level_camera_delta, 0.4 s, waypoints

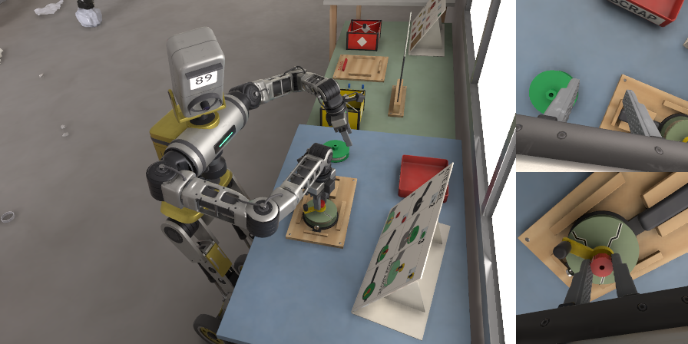R 97 1037 964, 0 100 0, 63 0 78, 27. L 222 955 1197, 34 94 -4, -13 1 -99, 60. Base. Camera 1118, -7 67 74, 99 11 0

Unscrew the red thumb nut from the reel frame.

R500500500501388500473 L500500500
